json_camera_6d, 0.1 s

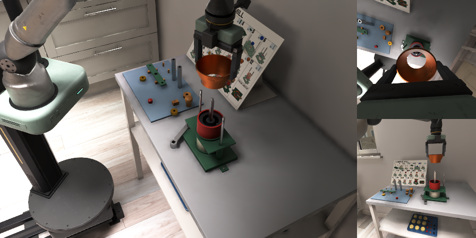R 97 -139 807, 1 71 71, 74 47 -48, 103. Camera 806, -1 -71 -71
{"arm": {"position": [0.097, -0.139, 0.807], "rotation": [0.668, -0.532, 0.521, 0.745, 0.468, -0.476], "gripper": 0.103}}

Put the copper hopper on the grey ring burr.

{"arm": {"position": [0.097, -0.098, 0.849], "rotation": [0.667, -0.533, 0.520, 0.745, 0.467, -0.477], "gripper": 0.093}}
